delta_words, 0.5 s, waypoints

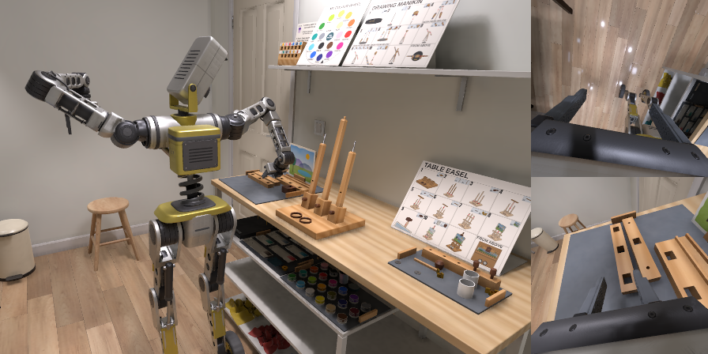R 31 537 1794, -38 62 68, 87 0 49, 48. L -764 283 1546, 0 100 0, 84 0 54, 110. Base. Camera 612, 1 29 96, 100 -3 0

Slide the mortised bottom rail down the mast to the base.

R left 5 down 13 away 29 tipaway 2 ccw 1 tipleft 1 L right 0 B500500500
